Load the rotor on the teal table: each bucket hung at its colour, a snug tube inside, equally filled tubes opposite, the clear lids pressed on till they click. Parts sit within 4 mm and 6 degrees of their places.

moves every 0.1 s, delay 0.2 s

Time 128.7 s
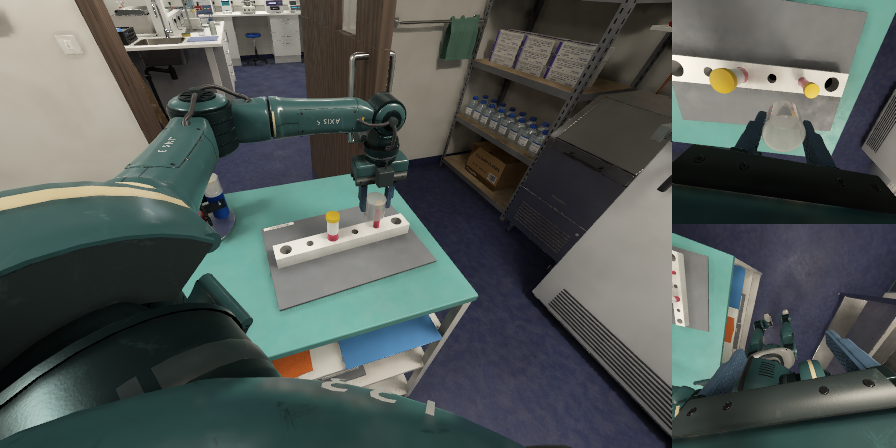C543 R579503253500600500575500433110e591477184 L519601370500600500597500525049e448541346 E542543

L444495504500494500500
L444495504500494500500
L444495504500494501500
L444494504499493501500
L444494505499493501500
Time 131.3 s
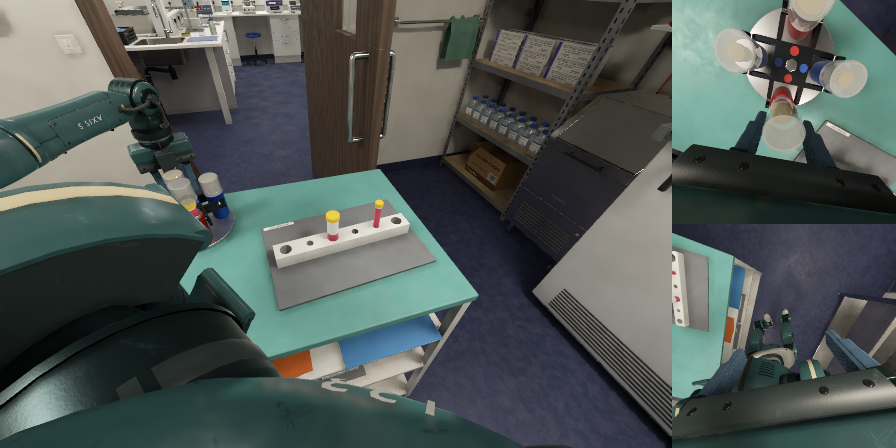C543 R579503253500600500575500433110e591477184 L406597377500600500580500560049e392542303 E542543

L500520500
L500515500
L500512500
L500511500
L500511500
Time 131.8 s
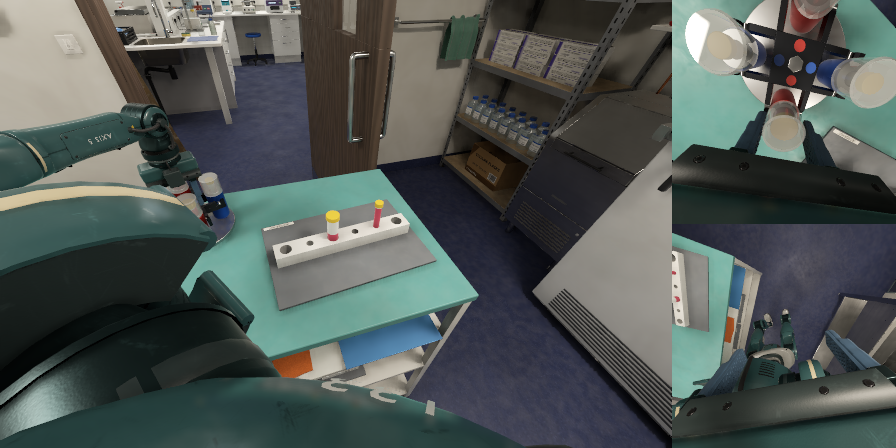C543 R579503253500600500575500433110e591477184 L406608376501600499580500560049e392541304 E542543

L500515500
hold
hold
L500508501
L500503501e500504499
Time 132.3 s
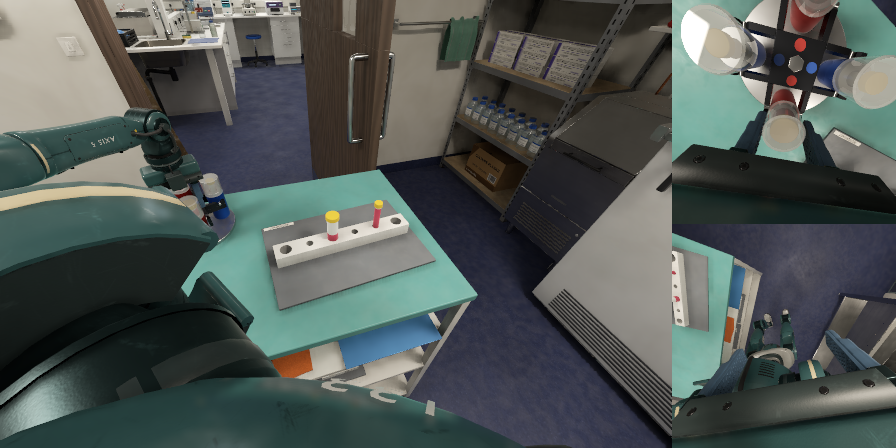C543 R579503253500600500575500433110e591477185 L406609377500600500580500560049e392541305 E542543

L500502501
L500502500
hold
hold
L500500501
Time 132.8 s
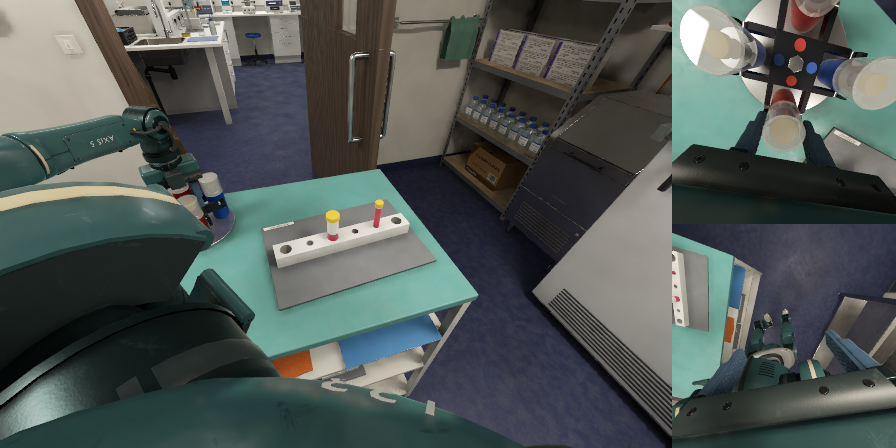C543 R579503253500600500575500433110e591477184 L406608376501600499580500560049e392542304 E542543

hold
hold
L500500500
L500501500500500500512
hold
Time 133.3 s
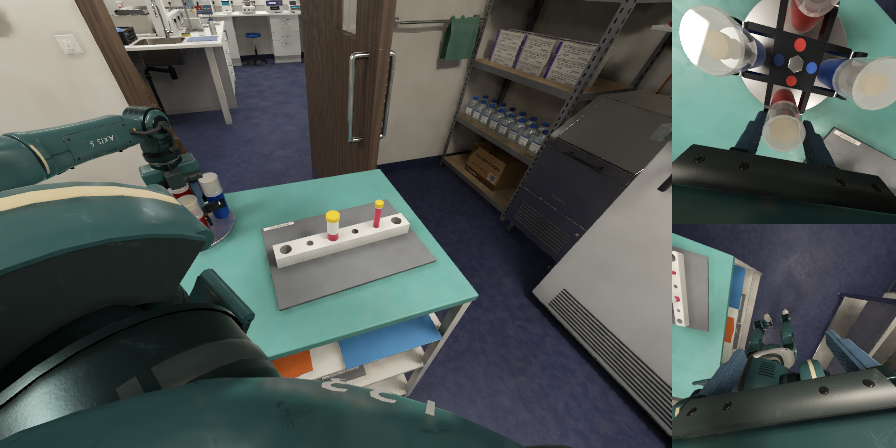C543 R579503253500600500575500433110e591477184 L406609376501600499580500560049e392542304 E542543

hold
hold
L500499500
L500491500
L500481500
L500471499501500500500
